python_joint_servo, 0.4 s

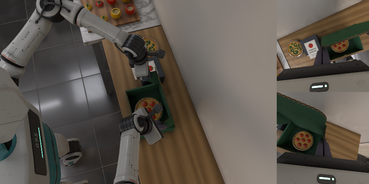R joints 116 12 -121 95 -99 55 75, 572 -16 999, 51 8 -85, 22 -97 5, 2. L joints 117 34 -119 86 -76 70 32, 578 209 1027, 23 -1 -97, -24 -97 -5, 2. Torso joints 386. Base. Camera 404 -228 1962, 11 37 -92, 96 -28 0
right.servo_j([2.029, 0.212, -2.107, 1.666, -1.719, 0.955, 1.303])
right.gripper.move(0.002)
left.servo_j([2.049, 0.601, -2.078, 1.500, -1.324, 1.220, 0.561])
left.gripper.move(0.002)
torso.move(0.386)
base.move(0.000, 0.000, 0.000)

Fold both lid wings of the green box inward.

right.servo_j([2.032, 0.093, -2.149, 1.755, -1.950, 1.059, 1.851])
right.gripper.move(0.000)
left.servo_j([2.109, 0.659, -2.147, 1.750, -1.523, 1.083, 1.052])
left.gripper.move(0.000)
